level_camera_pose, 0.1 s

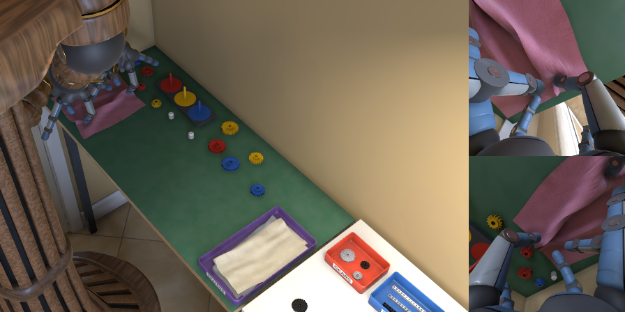R -338 1475 1600, 0 100 0, -71 0 70, 40, tips 0 -30 179, 143 0 161, 0 30 179, -145 0 158. L -473 1499 1480, 0 100 0, 80 1 -60, 45, tips 0 32 178, 145 0 158, 0 -33 178, -143 0 160. Base. Camera 2297, 2 75 66, 100 -3 0
R416869650500600500429500570040t500500500i500500500m500500500r500500500 L382875620500600500580501440045t500500500i500500500m500500500r500500500 B500500500

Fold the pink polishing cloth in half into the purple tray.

R415869650500600500429500570047t500496500i504500496m500504500r499500500 L382875620500600500580500440050t500503502m500498501r497500498
